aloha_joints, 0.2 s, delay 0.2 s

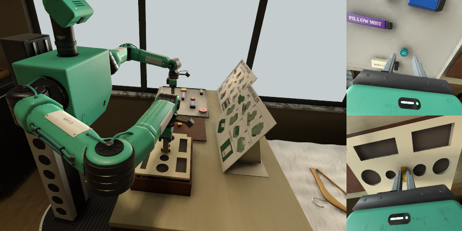R joints 90 31 -93 116 -91 87 -100, 474 -69 919, -1 0 -100, 9 -100 0, 11. L joints 116 100 -121 118 -97 87 26, 387 546 887, 0 0 -100, 11 -99 0, 45. Torso joints 588. Base. Camera 608 -749 1469, -14 86 -49, 98 19 4
[2.023, 1.744, -2.109, 2.058, -1.687, 1.521, 0.445, 0.40, 1.566, 0.538, -1.620, 2.033, -1.594, 1.526, -1.737, 0.10, 0.588, 0.000, 0.000, 0.000]

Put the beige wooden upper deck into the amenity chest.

[2.023, 1.745, -2.109, 2.057, -1.686, 1.521, 0.445, 0.40, 1.546, 0.536, -1.634, 2.029, -1.620, 1.511, -1.737, 0.00, 0.588, 0.000, 0.000, 0.000]
